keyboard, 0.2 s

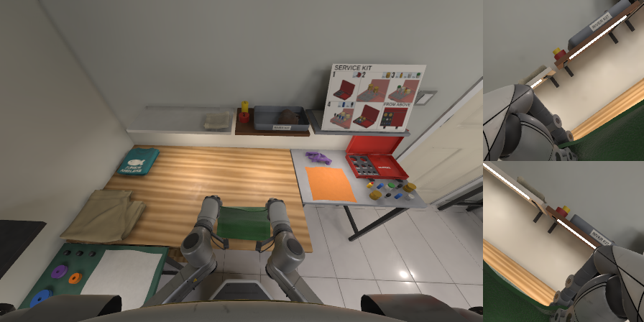R 121 657 318, -1 84 55, -1 -55 84, 0, tips 17 42 134, 25 53 135, 8 55 137, -11 51 132. L -101 658 331, 6 84 54, -8 55 -83, 0, tips 17 -42 135, 25 -52 135, 6 -53 136, -11 -51 131. Base. Head 0 48. Camera 848, 0 74 67, 100 0 0

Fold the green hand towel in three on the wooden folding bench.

R> f11 w9 k1 L> d1 f11 w8 k1
